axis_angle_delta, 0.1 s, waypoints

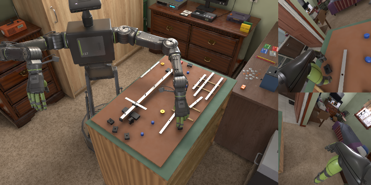R 549 -214 1163, 0 0 -100, 100 0 0, 96, tips 15 -12 123, 21 106 124, 4 106 125, -13 107 122, -28 104 102. L 599 456 927, 0 0 -100, -100 5 0, 57, tips 15 -11 125, 23 -83 126, 6 -83 125, -10 -40 66, -21 -39 60. Base. Camera 1357 153 1926, -71 8 -70, 14 99 -3

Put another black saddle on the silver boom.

right position: 0.0 0.0 0.0; rotation: 0.89 -0.40 -0.23 0.1
left position: 0.8 0.9 -0.2; rotation: -0.09 -0.20 0.98 2.0; gripper: 5.7; thumb: 0.0 0.0 0.0; index: 0.0 0.0 0.0; middle: 0.0 0.0 0.1; ring: 0.0 0.0 0.0; little: 0.0 0.0 0.0
